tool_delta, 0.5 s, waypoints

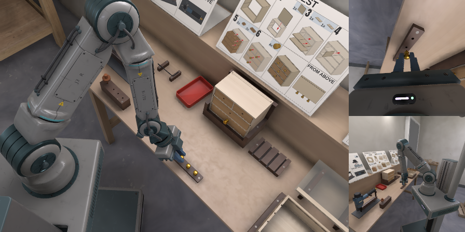R 62 981 416, 49 86 -13, 27 0 96, 15. Base. Camera 1030, 3 86 51, 100 -4 0

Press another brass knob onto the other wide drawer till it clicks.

R480518479488499529494 B500500500
